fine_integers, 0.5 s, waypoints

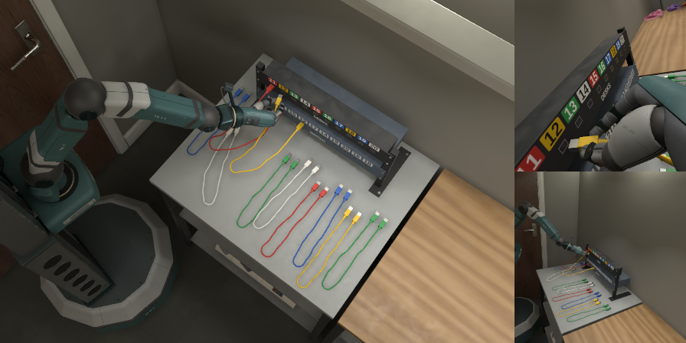R 695 -272 1009, 86 22 -47, 23 -97 -4, 3, tips 15 34 125, 16 59 126, 7 45 62. Base. Camera 111 -866 2480, 25 29 -92, 75 -67 -1
69463,-27169,100864,-25516,-2742,-15308,268,1539,3420,12500,1590,5867,12583,654,4510,6244,0,0,0

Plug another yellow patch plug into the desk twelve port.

70002,-26990,100846,-25622,-2668,-14651,0,1603,4676,12158,1756,4687,12221,646,4374,6280,2,0,7
